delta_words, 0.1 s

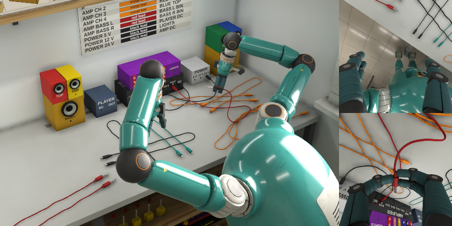R 224 1139 1868, -18 98 2, -21 -1 -98, 6, tips 0 -12 129, 12 10 130, -12 11 131. L -40 974 1309, 0 100 0, 46 0 89, 126, tips 0 75 145, 12 -74 147, -12 -74 147. Base. Camera 1231, 1 56 83, 100 -2 0

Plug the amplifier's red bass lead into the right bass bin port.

R right 35 down 2 away 44 cw 10 close 6t500512492i500491495m500488494 L right 0 B500500500
